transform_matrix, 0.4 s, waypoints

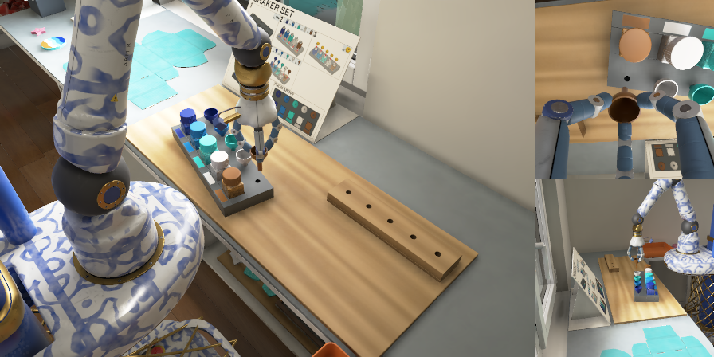R 427 46 146, 1 -1 -100, 57 82 0, 33, tips 0 -25 145, 21 12 145, -21 12 145. Base. Camera -60 -558 798, 47 55 -69, 75 -66 -2
matrix: -0.820 0.572 0.013 0.427 0.572 0.820 -0.009 0.046 -0.016 0.000 -1.000 0.146; gripper: 0.033; thumb: 0.000 -0.025 0.145; index: 0.021 0.012 0.145; middle: -0.021 0.012 0.145
base: 0.000 0.000 0.000

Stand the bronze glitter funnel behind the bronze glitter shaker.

matrix: -0.821 0.571 0.012 0.426 0.571 0.821 -0.003 0.047 -0.012 0.004 -1.000 0.132; gripper: 0.019; thumb: 0.000 -0.011 0.139; index: 0.003 0.001 0.136; middle: -0.002 0.002 0.136
